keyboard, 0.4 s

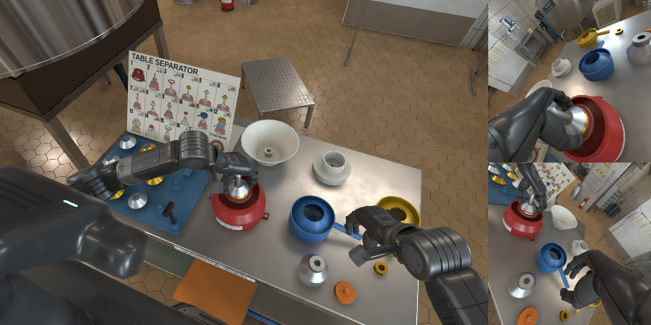R 260 616 255, 0 100 1, -13 -1 99, 26, tips 15 26 124, 24 67 125, 7 67 125, -10 41 66, -21 40 59. L -10 697 447, -1 100 0, -92 0 -39, 56, tips 15 -10 125, 24 -81 126, 6 -81 126, -10 -41 63, -21 -39 57. Base. Camera 810, 1 79 61, 100 -1 0

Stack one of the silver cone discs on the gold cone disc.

L> f1 thumb 0 3 0 index 0 -2 0 middle 0 -2 0
